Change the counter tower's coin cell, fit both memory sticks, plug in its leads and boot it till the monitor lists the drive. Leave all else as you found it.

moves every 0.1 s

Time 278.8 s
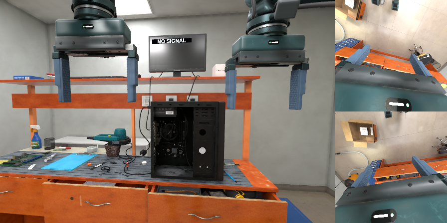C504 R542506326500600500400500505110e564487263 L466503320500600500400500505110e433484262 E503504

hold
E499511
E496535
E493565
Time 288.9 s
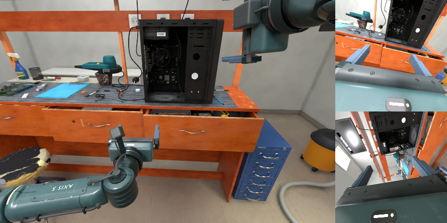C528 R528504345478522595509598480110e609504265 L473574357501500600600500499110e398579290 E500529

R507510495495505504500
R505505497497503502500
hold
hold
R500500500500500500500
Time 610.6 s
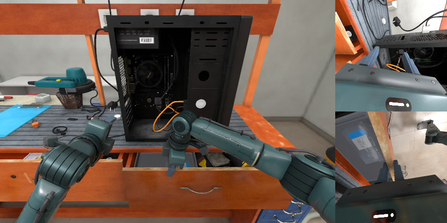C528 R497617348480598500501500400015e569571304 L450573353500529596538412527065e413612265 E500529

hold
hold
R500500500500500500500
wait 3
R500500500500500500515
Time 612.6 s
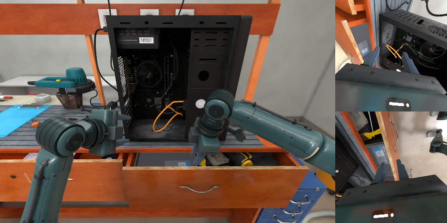C528 R522595343485597520502520402030e590563298 L465574353534552579504416554062e425610275 E500529

R556481486512499495500e550486469 L515501495479501484500
R555482487512499495500e547486465 L511501494479499486500
R555482486511499496500 L509500493478497487500e508486518
R557481486511499496497 L508500493477495487500e493482519
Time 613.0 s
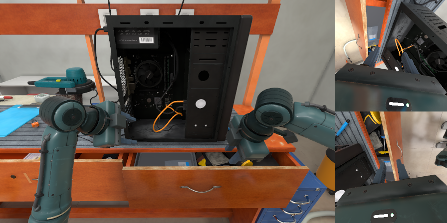C528 R547587337491592537505538408030e611558282 L470574350545566560486439578062e432605283 E500529

R558479486512498496500 L505499493476492488500e485480518
R557478485512497497497 L503498493476491489500e484479517
R553477485511496500500 L503496493477490490500e487480515
R551477486511495502497 L502495493477489491500e489481513
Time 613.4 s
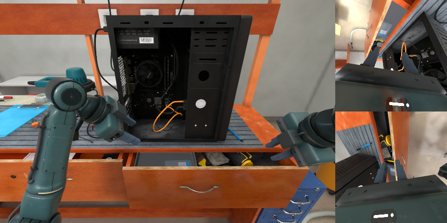C528 R571577331491584553511554416021e627551255 L472573347550577541467474590062e426596291 E500529

R551476486511494502500 L500494493478488492500e489482512
R552475485511494503497 L500493494478487492500e485482510
R552474484511494503500 L499492494478486492500e484481509
R551475485511494503497 L499491494479486492500e485482507
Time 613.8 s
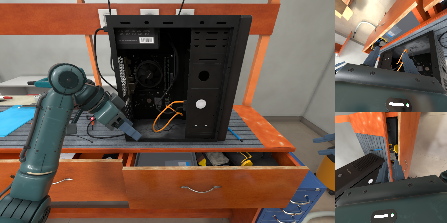C528 R593566324482574565515567428015e630541223 L472569344553582524448508585062e420588295 E500529

R551475485512493503500 L499491494479486492500e488484506
R552474485512493503497 L500489494479485492500e487483505
R553474484512494503500 L499487494478484492500e483481504
R553474483512493503497 L499486495478484492500e480480503
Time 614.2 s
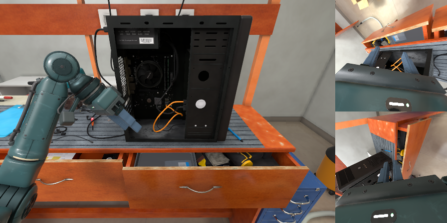C528 R616555317472560575518580443008e626540204 L472564341558581510434540563062e414580298 E500529

R550475484511493502500 L499485495479485492500e480481501
R546477486510494502497 L499486495481486493500e482483499
R535482489508495502500 L499489497485489495500e485487498
R525487492506496501500 L499492498490492496500e488490498
